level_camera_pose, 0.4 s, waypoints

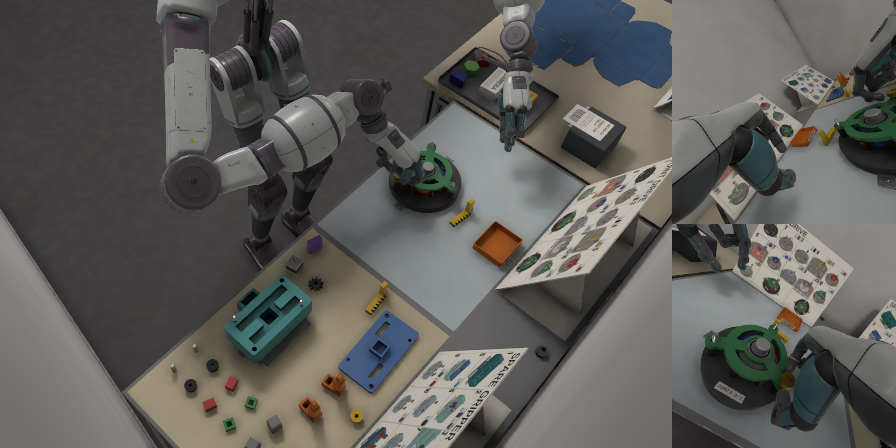R 196 1338 1040, 2 100 -1, 76 -2 -65, 19, tips 24 30 133, 25 83 135, 9 56 79. L 468 1281 1119, -1 88 -47, 2 47 88, 18, tips 22 -31 153, 23 -85 155, 9 -54 92. Base. Camera 2249, 2 83 56, 100 -3 0
R549835510502600499576498435019t500500500i500500500m500500500 L617820530499588453502547588018t500500500i500500500m500500500 B500500500

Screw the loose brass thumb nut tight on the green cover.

R549831510502600499576498435018t500502500i500501500m500499513 L617820530499588453502547588019i500499500
